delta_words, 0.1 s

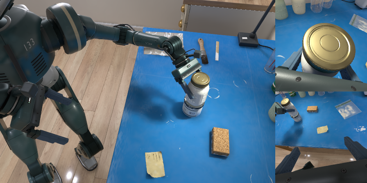R -189 547 351, 71 71 7, 10 0 -99, 110. L 246 764 631, 52 60 -61, -76 0 -65, 78. Camera 1668, 0 77 63, 100 0 0

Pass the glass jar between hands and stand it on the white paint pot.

R right 0 L down 8 away 1 tipaway 0 close 10
